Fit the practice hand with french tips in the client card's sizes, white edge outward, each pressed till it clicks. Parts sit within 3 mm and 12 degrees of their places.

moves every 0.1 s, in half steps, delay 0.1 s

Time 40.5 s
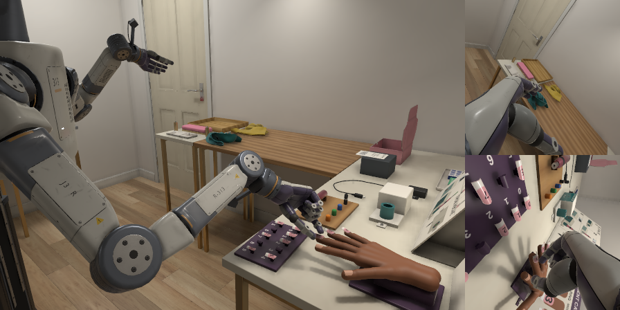C517 R548595408554562443564513576014t515527625i515567626m507544574r490540566l479539559e457574355 L433499579587534535539494408096t515512623i521394624m504394625r487393622l472396602e343539554

R500500500
hold
R500504500
R500508500
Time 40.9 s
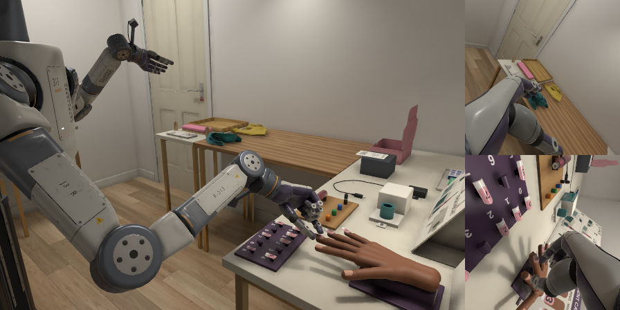C517 R547595408554562443564514576014t515527625i515567626m507544574r490540566l479539559e457574355 L433499579587534535539494408096t515512623i521394624m504394625r487393622l472396602e343539554

R500512500
R500512498
R500518496
R498526496
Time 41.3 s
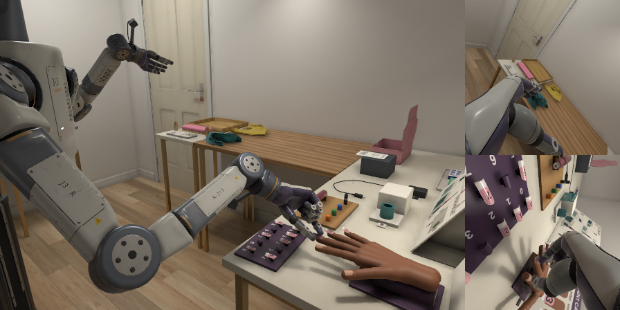C517 R548596409554562443564513576013t515527625i515567626m507544574r490540566l479539559e456574355 L433499579587534535539494408096t515512623i521394624m504394625r487393622l472396602e343539554

R498532494
R498536494i501500500
R498538494
R498534494
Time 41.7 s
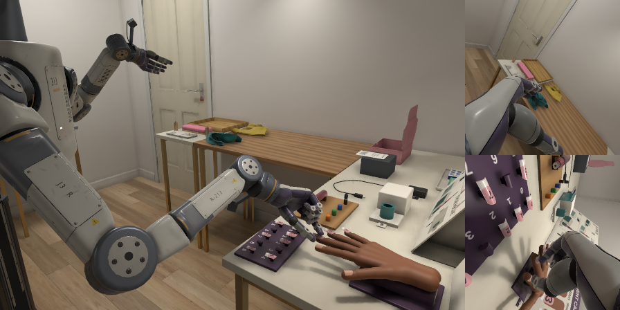C517 R548597408556561444564511576014t515527625i515567625m507544574r490540566l479539559e456575354 L432499579587534535539494408096t515512623i521394624m504394625r487393622l472396602e343539554

R498526496i501500500
R498516498
R500508500
R500500500
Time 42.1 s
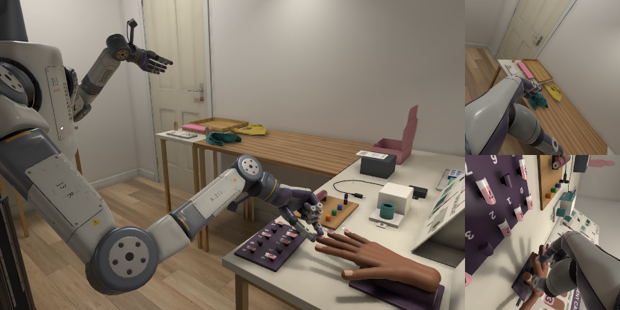C517 R548596408555561444564512576014t515527625i515567625m507544574r490540566l479539559e456575354 L433500579587534535539494408096t515512623i521394624m504394625r487393622l472396602e343539554

R500496500
R500492500
hold
hold
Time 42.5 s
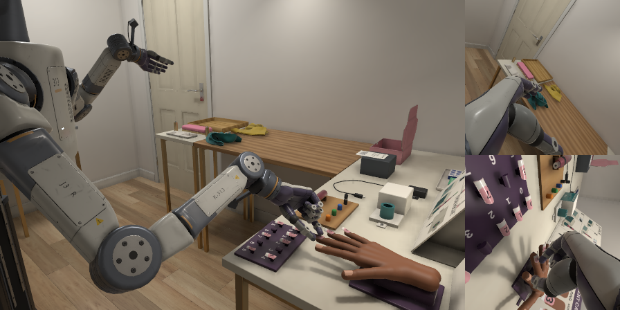C517 R548595408554562443564514576014t515527625i516567625m507544574r490540566l479539559e456574355 L433499579587534535539494408096t515512623i521394624m504394625r487393622l472396602e343539554

hold
R492498516i499500500
R484496536502498498500
R476498558504498496500
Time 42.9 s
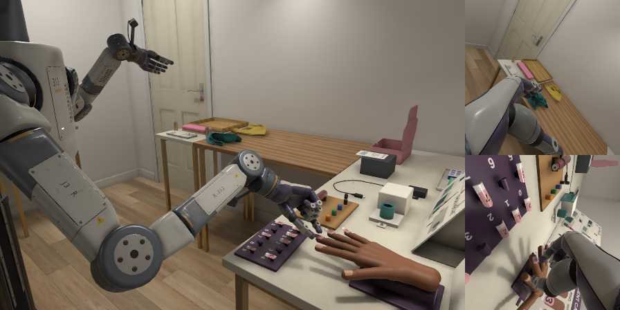C517 R547595410554563443564514576014t515527625i515567625m507544574r490540566l479539559e457574355 L434499579587534535539494408096t515512623i521394624m504394625r487393622l472396602e343539554

R470502570504498494500
R464508582506496492500
R461514588508494490500
R459520590508494490500
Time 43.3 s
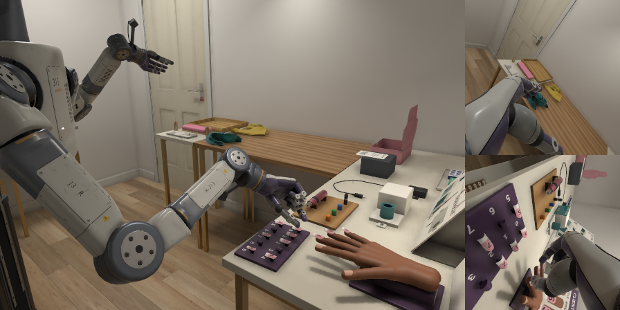C517 R541596425558562447563508578014t515527625i515567625m507544574r490540566l479539559e455577363 L433499579587534535539494408096t515512623i521394624m504394625r487393622l472396602e343539554

R462522586508494490500
R466524576508494492500
R474526560
R482524542504498496500
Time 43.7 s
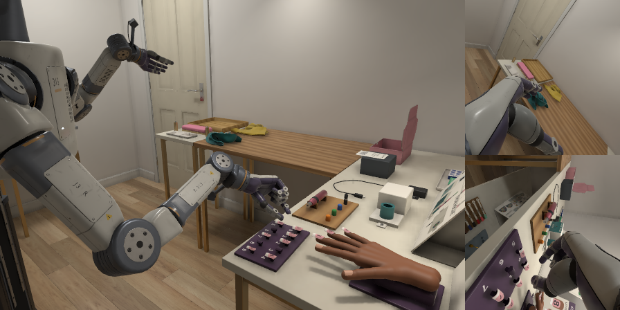C517 R533600442564561453560500580014t515527625i515567625m507544574r490540566l479539559e450581373 L433499579587534535539494408096t515512623i521394624m504394625r487393622l472396602e343539554

R490522524502498498500
R494514510
hold
hold
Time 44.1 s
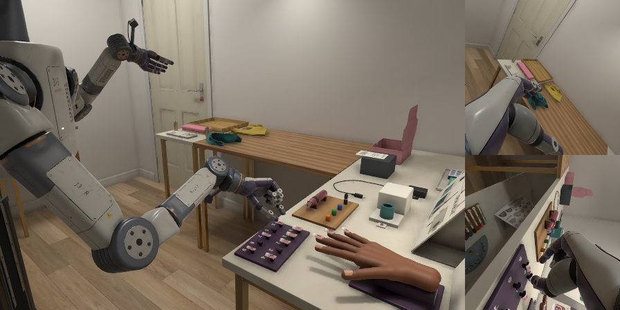C517 R531604446565561454559498581014t515527625i515567625m507544574r490540566l479539559e448582376 L433499579587534535539494408096t515512623i521394624m504394625r487393622l472396602e343539554

hold
R500514500e502498496
R500528500
R500530500
R500522500
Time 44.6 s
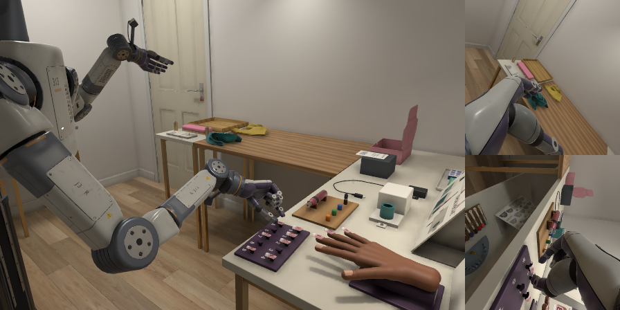C517 R531606446565561454559498581014t515527625i515567625m507544574r490540566l479539559e448582376 L433499579587534535539494408096t515512623i521394624m504394625r487393622l472396602e343539554

R500510502
R500504500
hold
hold
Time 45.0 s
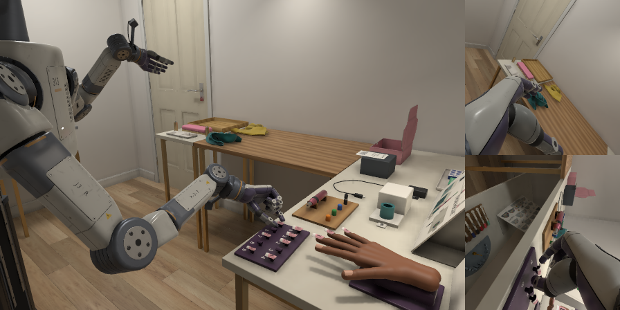C517 R531609446565561454559498581014t515527625i515567625m507544574r490540566l479539559e448582376 L433499579587534535539494408096t515512623i521394624m504394625r487393622l472396602e343539554

R500500500t500506500i500495500
hold
Rt500506500i501495500
Rt500506500i501495500
Rt500505500i501495500
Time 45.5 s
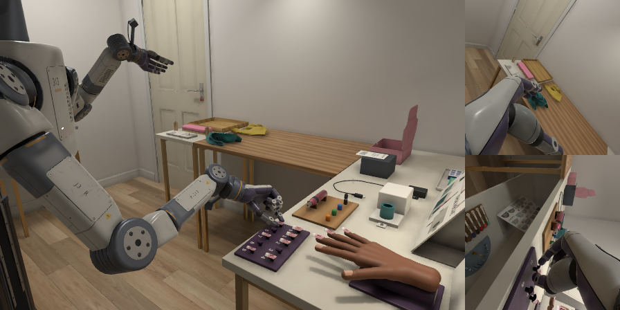C517 R531609446565561454559498581006t515532625i515562626m507544574r490540566l479539559e448582376 L433499579587534535539494408096t515512623i521394624m504394625r487393622l472396602e343539554

Ri500495500
Rt500502499i500498499
Rm500500499r500501499
Rl500500499
